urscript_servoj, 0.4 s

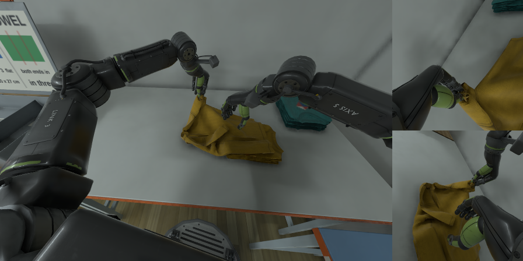R joints 94 33 -79 106 -97 67 -157, 468 -13 137, 0 0 -100, 61 80 -1, 49, tips 15 15 124, 21 79 125, 4 79 125, -12 80 121, -28 82 109. L joints 99 33 -88 78 81 -70 30, 613 143 135, -9 2 -100, -95 29 9, 0, tips 15 -39 125, 21 -52 126, 5 -51 126, -12 -47 121, -28 -49 109. Torso joints 292. Base. Camera 100 22 460, 65 18 -73, 27 -96 0
servoj([1.6393, 0.5714, -1.3805, 1.8443, -1.6888, 1.1747, -2.7478]) # right
rq_move(124) # right
set_thumb([0.015, 0.015, 0.124]) # right
set_index([0.021, 0.079, 0.125]) # right
set_middle([0.004, 0.079, 0.125]) # right
set_ring([-0.012, 0.080, 0.121]) # right
set_little([-0.028, 0.082, 0.109]) # right
servoj([1.7277, 0.5741, -1.5312, 1.3528, 1.4054, -1.2258, 0.5263]) # left
rq_move(255) # left
set_thumb([0.015, -0.039, 0.125]) # left
set_index([0.021, -0.052, 0.126]) # left
set_middle([0.005, -0.051, 0.126]) # left
set_ring([-0.012, -0.047, 0.121]) # left
set_little([-0.028, -0.049, 0.109]) # left
set_torso([0.292])
set_base([0.000, 0.000, 0.0000])

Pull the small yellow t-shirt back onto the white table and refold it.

servoj([1.6224, 0.5274, -1.3970, 1.8064, -1.7188, 1.1566, -2.7418]) # right
rq_move(123) # right
set_little([-0.028, 0.081, 0.109]) # right
servoj([1.7278, 0.5737, -1.5311, 1.3520, 1.4057, -1.2260, 0.5250]) # left
set_thumb([0.019, -0.075, 0.106]) # left
set_index([0.019, -0.031, 0.116]) # left
set_middle([0.005, -0.040, 0.120]) # left
set_little([-0.027, -0.049, 0.109]) # left
set_base([0.000, 0.000, -0.0002])
